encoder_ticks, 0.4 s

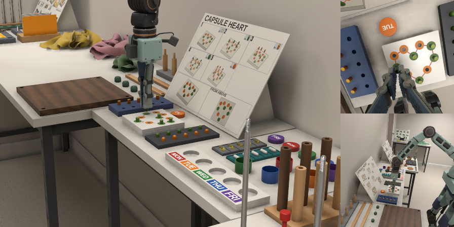R joints 13 53 17 93 -23 37 21, 565 -12 62, 0 -1 -100, -8 -100 0, 7. Torso joints 437. Base. Camera -197 -1340 535, 51 80 -32, 84 -54 0
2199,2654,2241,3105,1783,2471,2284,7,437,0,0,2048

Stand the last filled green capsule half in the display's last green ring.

2192,2674,2233,3101,1779,2454,2288,0,437,0,0,2048
